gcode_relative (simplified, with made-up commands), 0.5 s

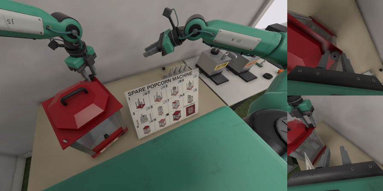R 544 -237 370, 47 67 -57, 82 -58 0, 30. L 566 35 305, 1 0 -100, 71 -70 0, 36. Base. Head -24 54. Camera 121 -32 675, 54 -24 -81, -41 -91 0

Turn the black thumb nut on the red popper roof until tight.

T2 G91 G1 X-0.5 Y0.0 Z0.0 A0.1 B0.1 C29.2 S0.2
